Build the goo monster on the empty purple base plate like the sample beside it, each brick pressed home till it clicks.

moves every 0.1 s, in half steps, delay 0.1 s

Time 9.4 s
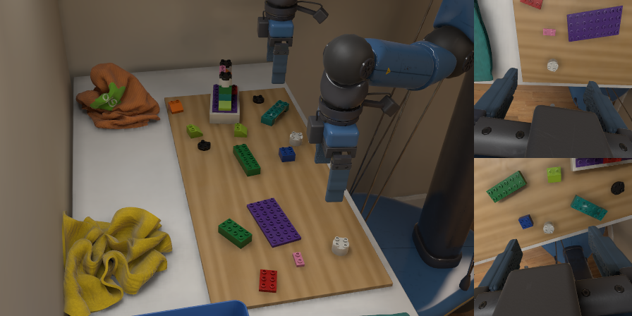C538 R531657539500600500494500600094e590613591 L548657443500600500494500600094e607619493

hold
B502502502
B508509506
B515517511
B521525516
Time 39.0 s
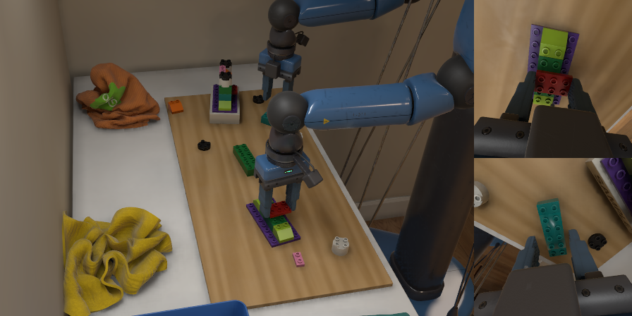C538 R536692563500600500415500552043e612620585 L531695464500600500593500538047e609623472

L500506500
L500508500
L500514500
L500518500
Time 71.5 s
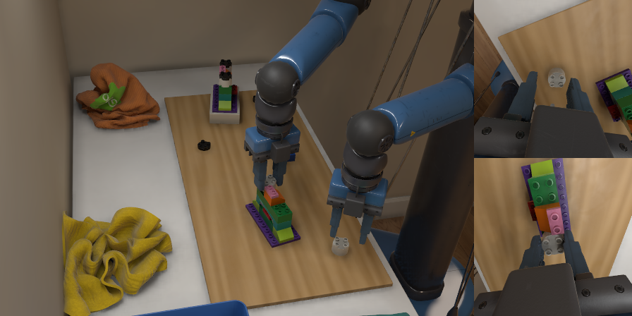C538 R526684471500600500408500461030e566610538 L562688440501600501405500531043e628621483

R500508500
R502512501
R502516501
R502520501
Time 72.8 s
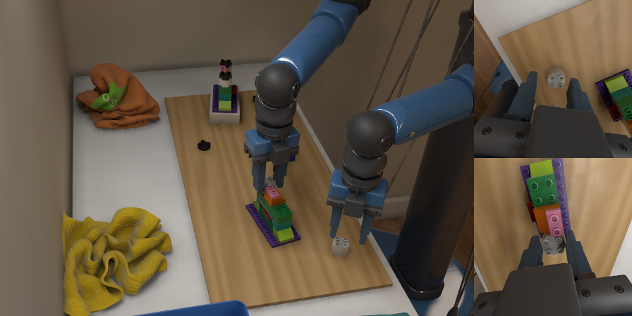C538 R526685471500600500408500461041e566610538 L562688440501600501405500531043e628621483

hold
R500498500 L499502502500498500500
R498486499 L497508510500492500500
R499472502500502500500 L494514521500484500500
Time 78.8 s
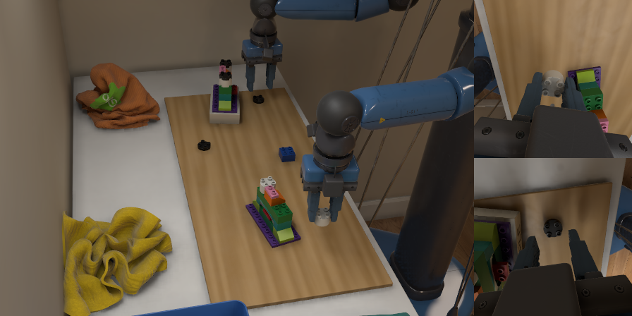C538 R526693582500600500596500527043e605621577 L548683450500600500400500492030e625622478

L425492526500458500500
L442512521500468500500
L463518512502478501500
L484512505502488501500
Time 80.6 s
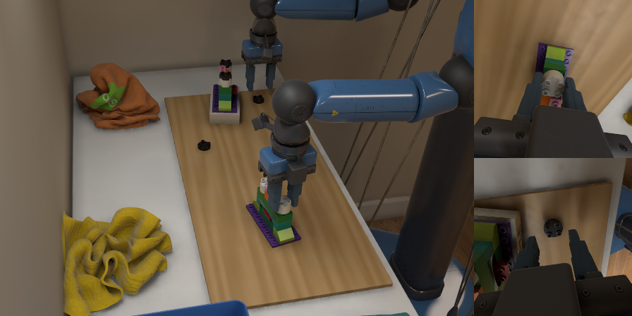C538 R526693582500600500596500527043e605621577 L532684456500600501408501461030e610623472

L500520500
hold
L500516500500500500500
hold
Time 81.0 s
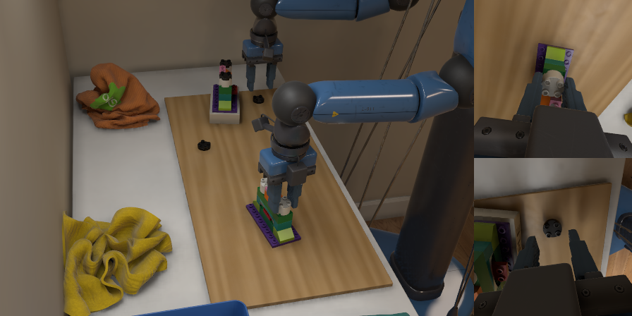C538 R527693582500600500596500527043e605621577 L532685456500600500408500461030e610623472

hold
R497514500 L500508500
R496530499 L500500500
R496536499
R498534499 L500498500
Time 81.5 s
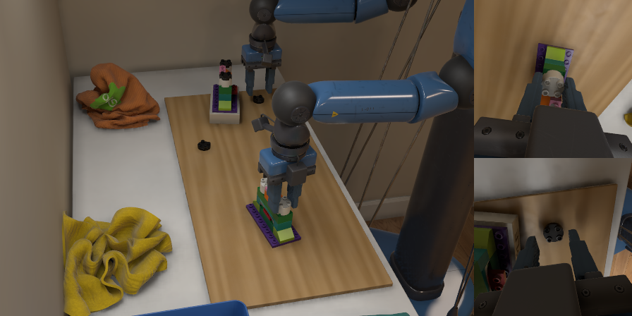C538 R526697582500600500596500527043e604622577 L532685456500600500408500461030e610623472

R502526501
R502516501
hold
hold
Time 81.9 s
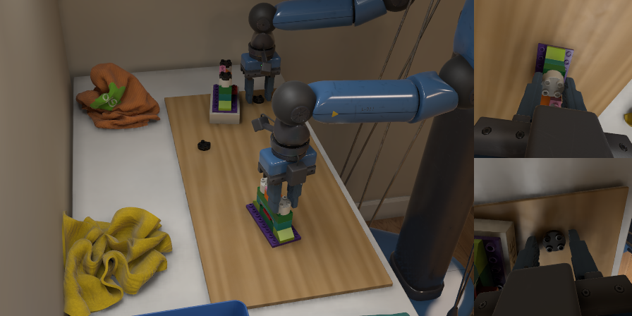C538 R526703582500600500596500527043e603622577 L532685456500600500408500461030e610623472

R500500500500500500460 L500500500500500500513
R500500500500500500460
R500500500500500500460
R500500500500500500461
hold
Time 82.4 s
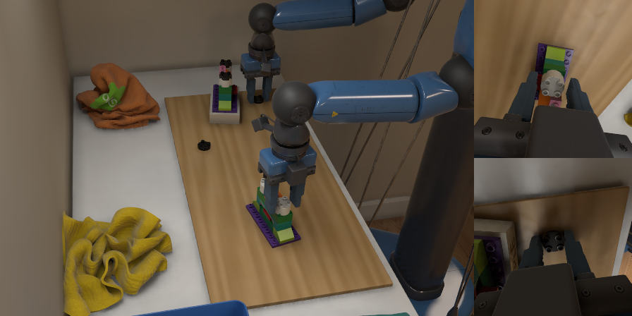C538 R526703582500600500596500527031e603622577 L532685456500600500408500461043e610623472

hold
hold
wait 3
R501484478 L500484500
R500466450 L500466500
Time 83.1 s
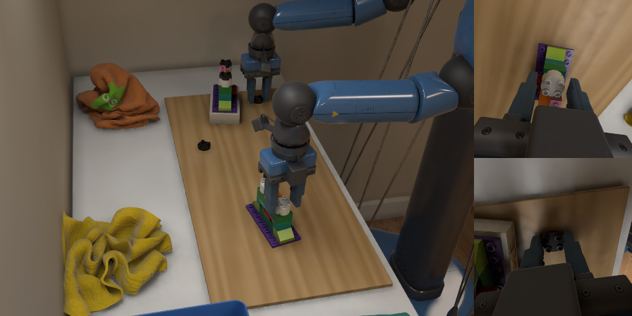C538 R526702581500600500596500527030e603622577 L532684456500600500408500461043e610623472

R498442416500498500500 L502444497
R499424389498496499500 L508428489500504500500
R500414374498494499500 L527426465500516500500
R499416372498494499500 L549436439500528500500
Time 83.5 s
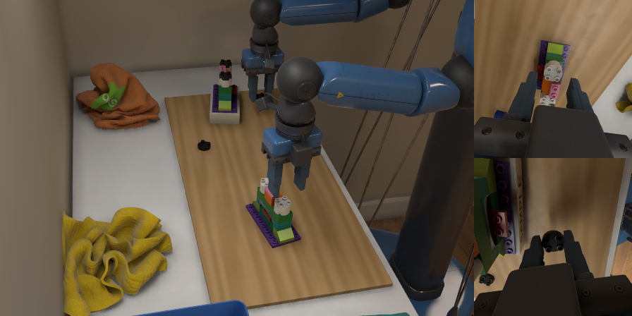C538 R526688561500600501596500529030e603622581 L533671454500600500407500464043e610623472

R500432370498496499500 L565460417500538500500
R499452369498496499500 L575482404500542497500
R499474369498496499500 L580496400500544497500
R498492370498496499500 L577500401500546500500
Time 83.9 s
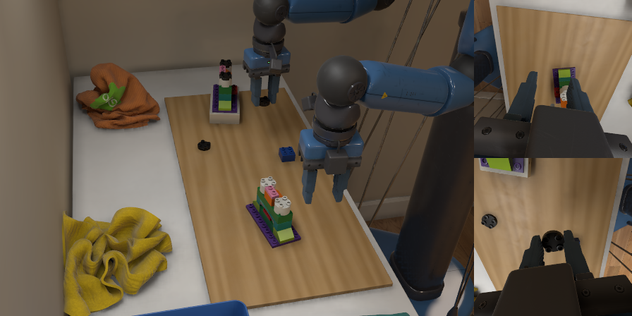C538 R526675532500600501595500533030e592623580 L548663435500600501400500492043e615623474

R498498370498496499500 L578502403498544499500
R499500369497496500500 L575502407498542499500
R499500369497494500500 L560502427498534499500
R498500370 L539500452498522499500
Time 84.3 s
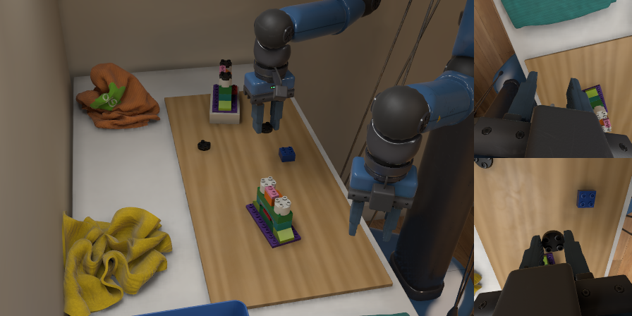C538 R526675504500600501593500536030e579622566 L564663415500600501403499524043e614623475

R498508370498496499500 L519500474498510499500
R497516378498496499500
R498520406497496500500
R499520439
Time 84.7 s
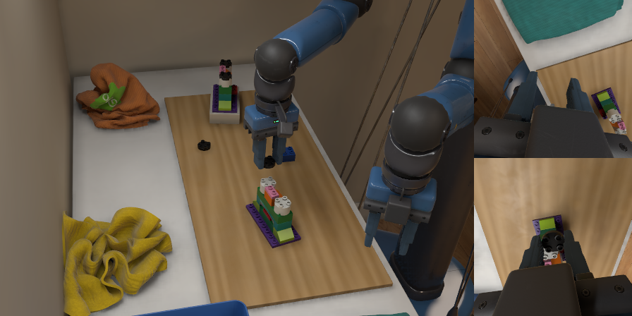C538 R526677477501600501592499539030e568615546 L568663410500600501405500531043e612623474

R500512470
hold
R499500502500500500500
hold
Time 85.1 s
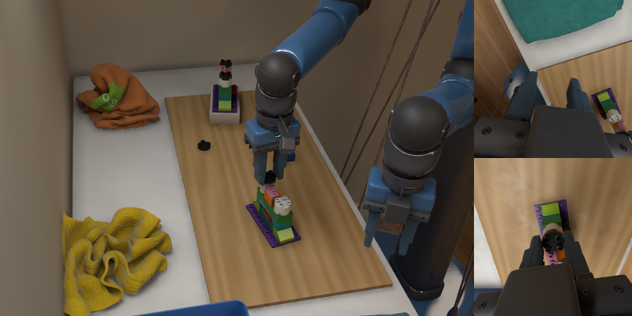C538 R526680471500600500592500539030e566611539 L568663410500600501405500530043e612623474

hold
hold
R501502496500498500500
R502504494
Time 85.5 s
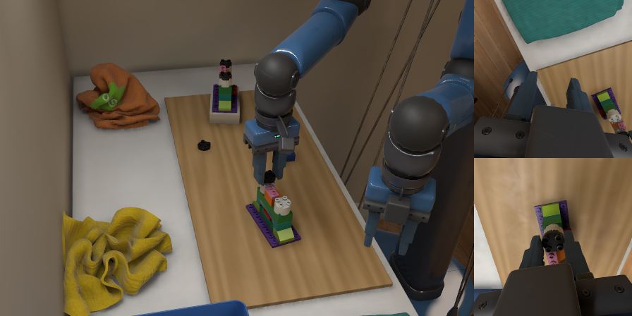C538 R525680471500600500592500539030e566611539 L568663410500600501405500530043e612623474

hold
R500502500
R500504500
R500506500
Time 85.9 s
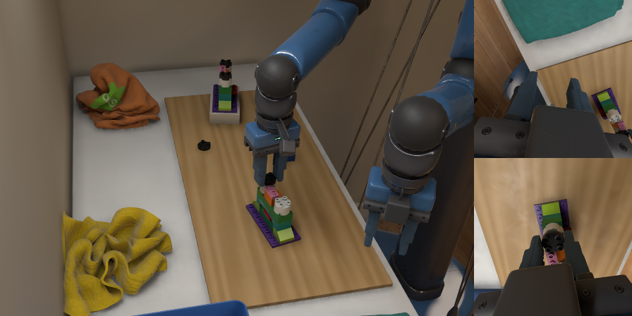C538 R526681470500600500592500540030e566611539 L568663410500600501405500530043e612623474

R500508500
R500512500
R500518500
R500520500
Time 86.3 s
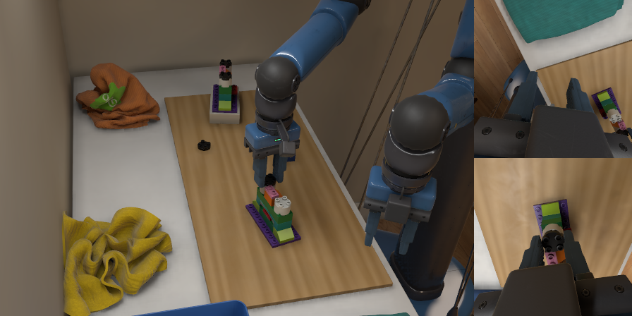C538 R526682470500600500592500540030e565610538 L568663411500600500405500530043e612623474

hold
hold
R500508500
R500502500500500500512
R500500500
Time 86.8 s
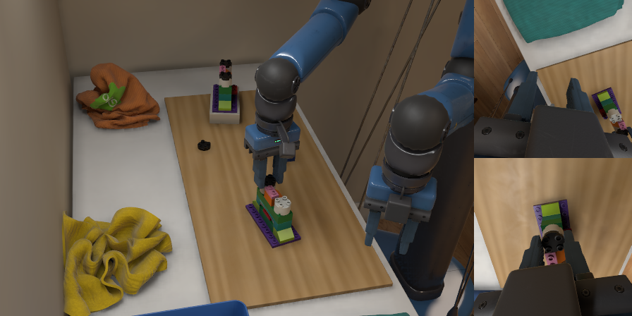C538 R526682470500600500592500540030e565610538 L568663411500600501405500530043e612623474

hold
hold
hold
hold
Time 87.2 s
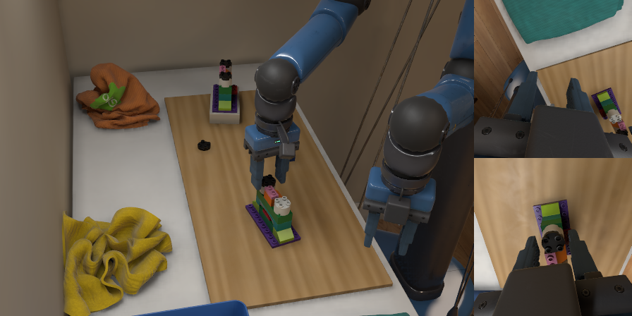C538 R526682470500600500592500540042e566610538 L568663410500600501405500530043e612623474

R499496502
R498486503
R494474511500496500500
R479456534500488500500
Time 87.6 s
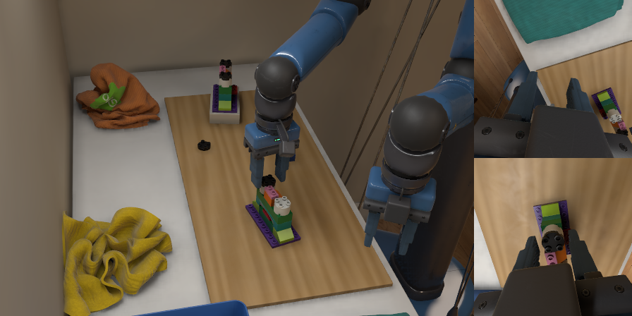C538 R525680471500600500591500541042e566611540 L568663410500600501405500530043e612623474

R464446561500480500500
R453464582500472500500
R444492598501466498500
R439524601503466500500
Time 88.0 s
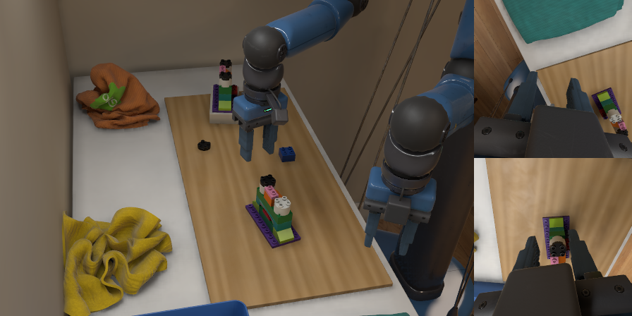C538 R517671485500600500583500556042e566615550 L568663410500600501405500530043e612623474

R440546600502466501500
R440558600500464500500
R441562601500464500500
R443560599502466501500
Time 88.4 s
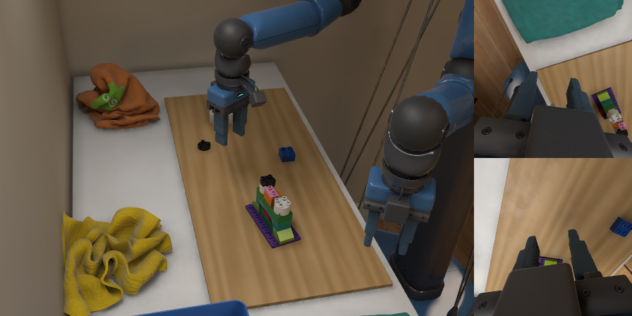C538 R505680505501600500567500574042e565617557 L568663410500600501405500530043e612623474

R446556595502468501500
R457540570502476501500
R472524544502484501500
R487510520
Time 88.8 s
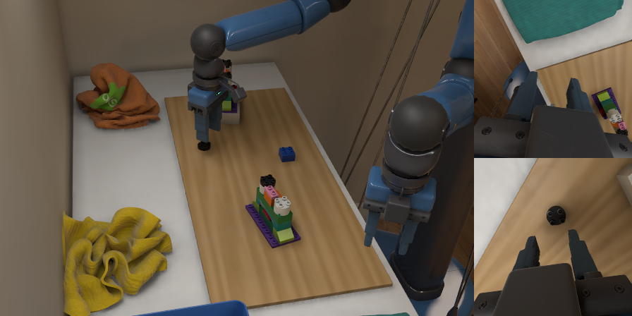C538 R492692526501600500548499588042e561617563 L568663411500600501405500530043e612623474

hold
hold
hold
R500516500
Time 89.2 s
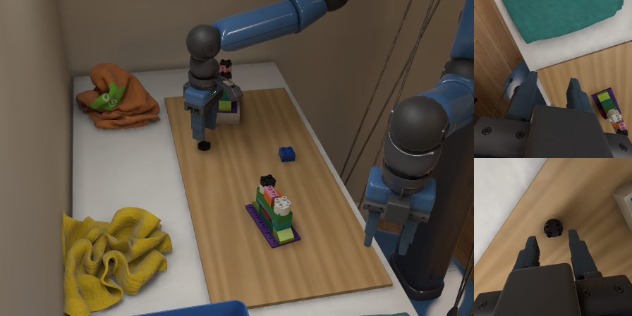C538 R492693527500600501546499589042e561617563 L568663410500600501405500530043e612623474

R499532502500502500500
R499536502
R500534500
R500526500
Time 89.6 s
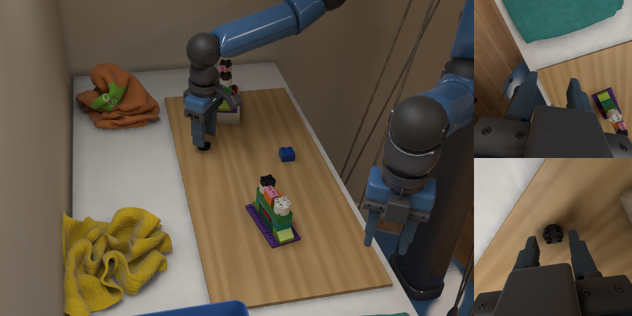C538 R491700527500600501547499588042e558616562 L568663410500600501405500530043e612623474

R500514500
R500506500
hold
hold
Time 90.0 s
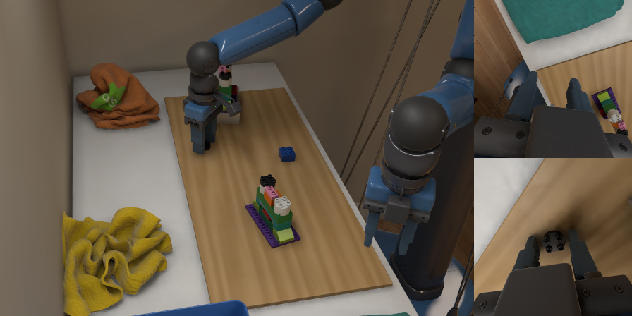C538 R491703527500600501547499588042e558616562 L568663410500600501405500530043e612623474

R500498500500500500460
R500500500500500500460
R502500501500500500460
hold
R500500500500500500469
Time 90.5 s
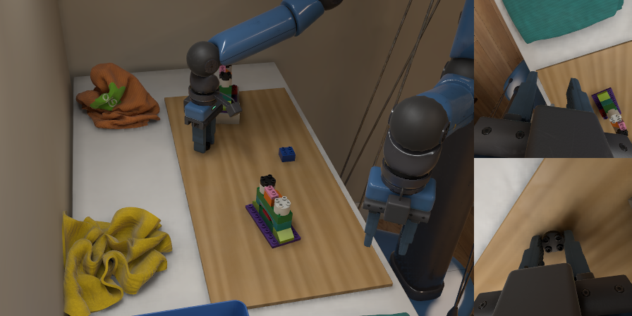C538 R492703527500600501547499588031e558616562 L568663410500600501405500530043e612623474

hold
hold
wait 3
R512484481500504500500
R524466458500510500500
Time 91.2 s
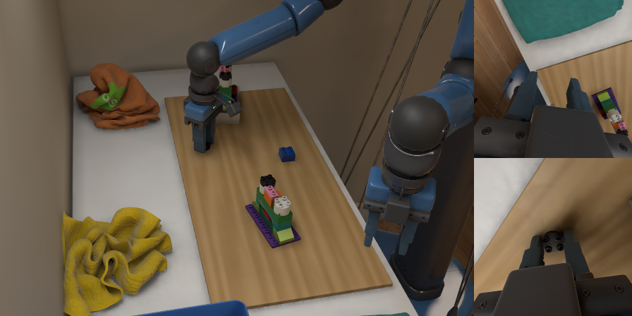C538 R492701526500600501548499588030e558616561 L568663410500600501405500530043e612623474

R540444430500520500500
R554426405498526499500
R560418395498528499500
R562418391500530500500
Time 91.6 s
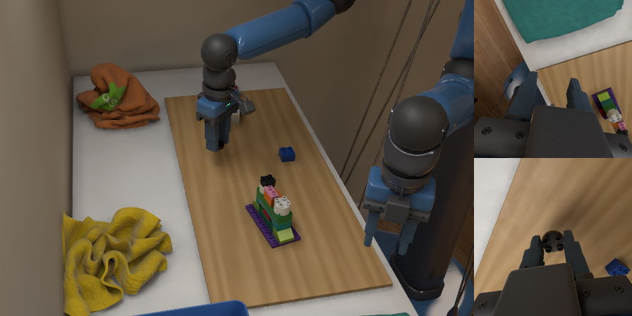C538 R501689510500600500561500580030e563617559 L568663410500600501405500530043e612623474

R563432390500530500500
R562450389498530499500
R560472390498530499500
R562490391498530499500
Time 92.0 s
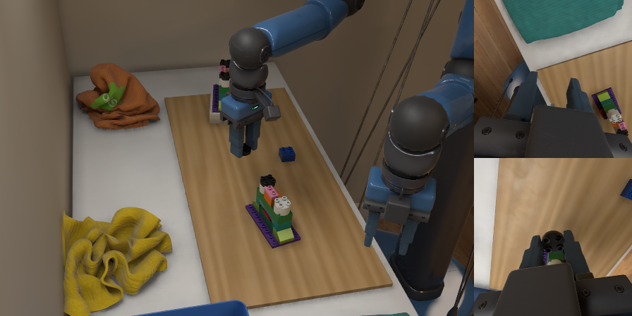C538 R515675485500600500577500563030e565615549 L568663410500600501405500530043e612623474

R562498391498530499500
R561500393500528500500
R550508410500524500500
R537518435498518499500
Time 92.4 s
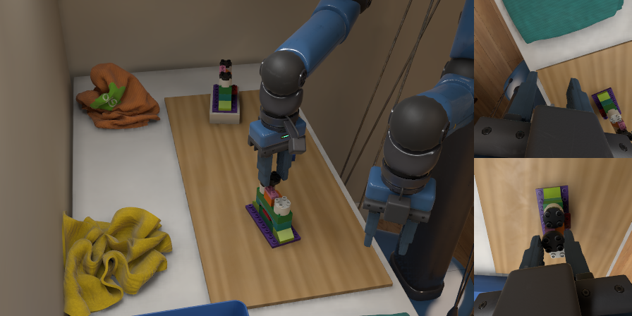C538 R529675462500600501589500545030e565608534 L568663410500600501405500530043e612623474

R518522466
R506520489
R500512500
R499502502500502500500
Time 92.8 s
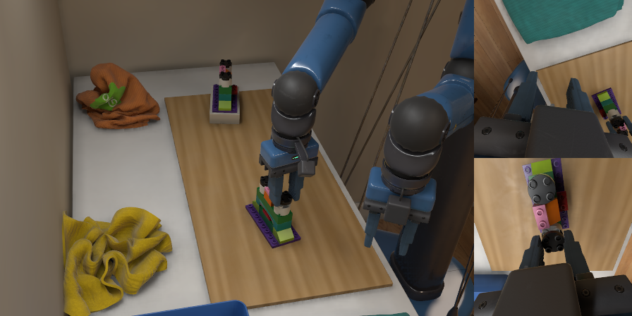C538 R532680455501600500592499540030e565602526 L568663410500600501405500530043e612623474

hold
hold
R500500500
hold
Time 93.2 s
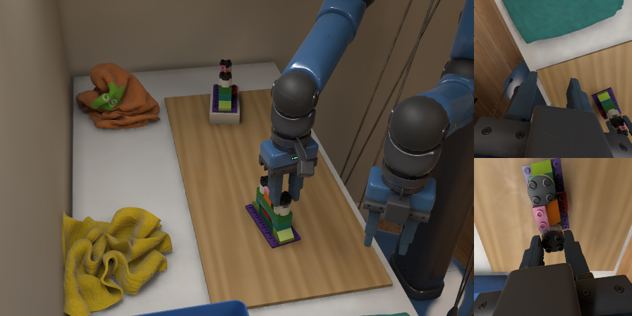C538 R532680455500600501592499539030e564602525 L568663410500600501405500530043e612623474

hold
R499502502499498502500
hold
R499502502500498500500
R500504500
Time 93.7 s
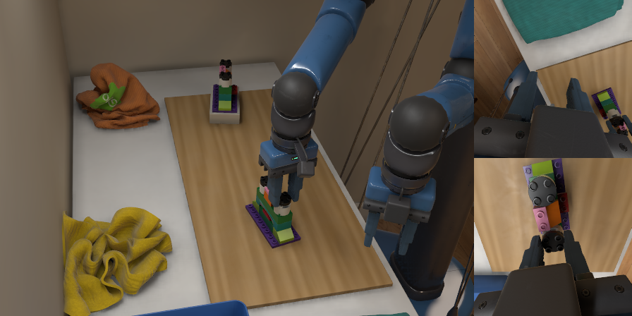C538 R532680455500600500592500540030e565602526 L568663410500600501405500530043e612623474

R500504500
R500504500
R502508501
R502512501
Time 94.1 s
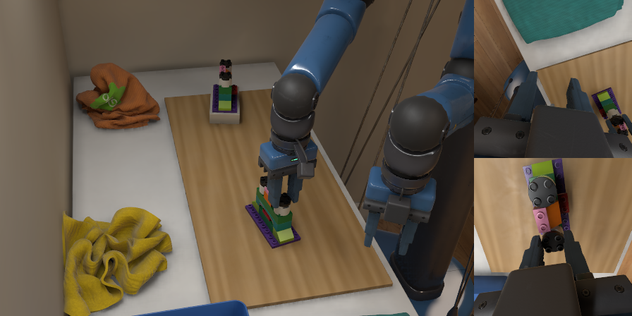C538 R532681455500600500591500540030e564602525 L568663410500600501405500530043e612623474

R500518503
R500520503
R500518503
hold
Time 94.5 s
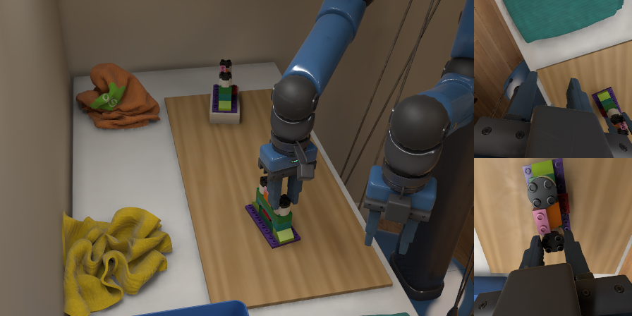C538 R532682455500600500591500540030e564601525 L568663411500600500405500530043e612623474

R500516503
hold
R500514503
R500508503
R500502503501500498512
R500500503
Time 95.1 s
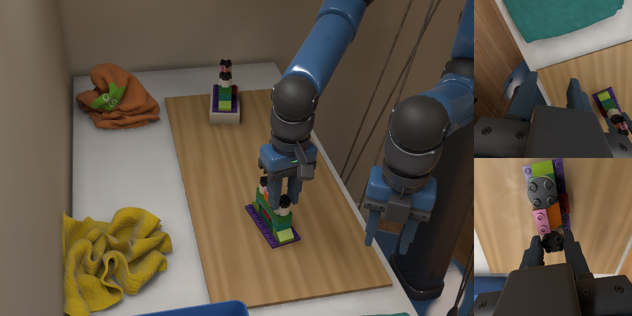C538 R532682455500600500591500540030e564602525 L568663411500600501405500530043e612623474

R502500501500500500500
hold
hold
hold
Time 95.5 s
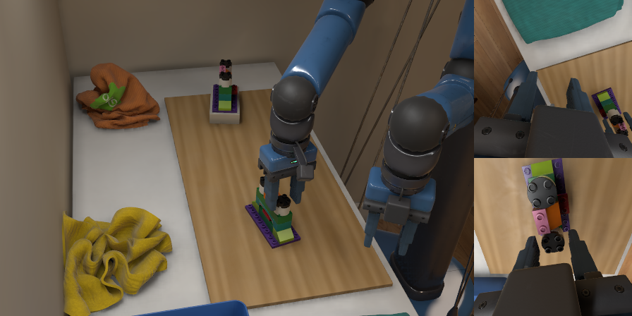C538 R532682455500600500591500540042e564602525 L568663410500600501405500530043e612623474

R500496500
R500482500
R502466504500498500500
R510444520500486500500
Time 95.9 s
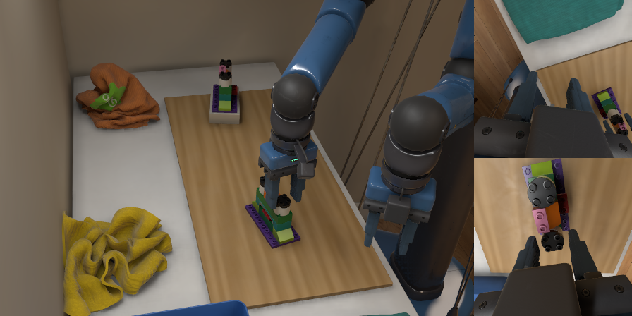C538 R532680455500600500591500540042e565602526 L568663410500600501405500530043e612623474

R521426541500472500500
R538434569500456500500
R553452595501438498500
R562474610501428498500
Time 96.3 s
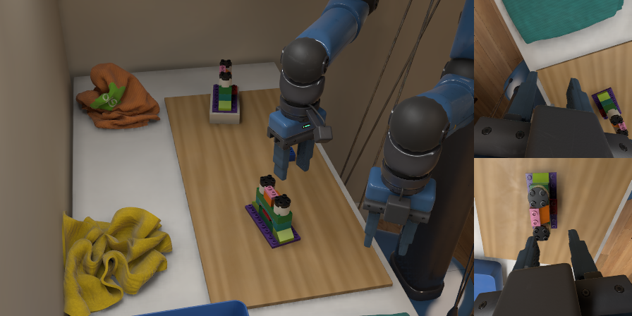C538 R537667464500600500581500558042e570611537 L568663410500600501405500530043e612623474

R564490614502422501500
R555500599502432501500
R540502573501452498500
R523502542501472498500
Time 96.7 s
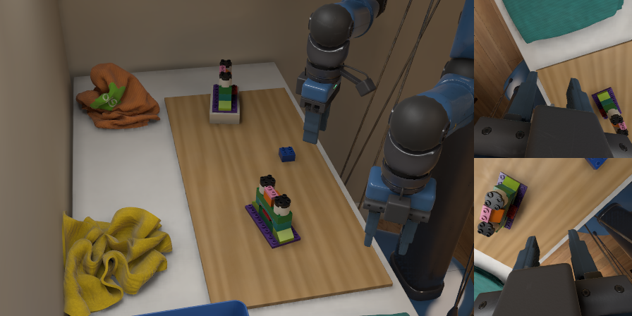C538 R550663487499600499540501592042e581621560 L568663411500600501405500530043e612623474

hold
R502502501503498500500
hold
hold
